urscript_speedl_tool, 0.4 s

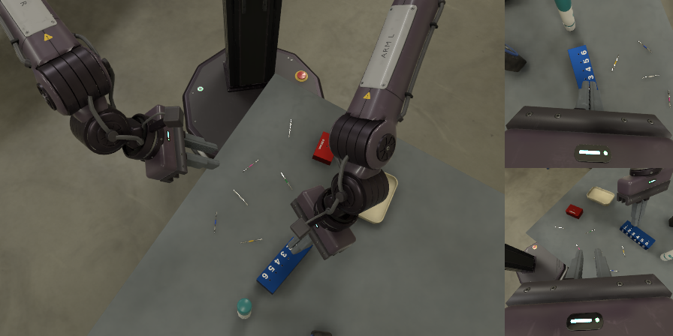R -61 766 343, 70 71 10, 15 -1 -99, 20. L 95 871 213, -37 91 -20, -48 0 88, 1. Camera 933, 2 92 39, 100 -2 0

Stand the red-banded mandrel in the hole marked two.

speedl(in_tool([0.000, 0.000, 0.000, 0.00, 0.00, 0.00]), a=5) # right
rq_move(209) # right
speedl(in_tool([-0.007, -0.001, 0.016, 0.00, 0.00, 0.00]), a=5) # left
rq_move(255) # left
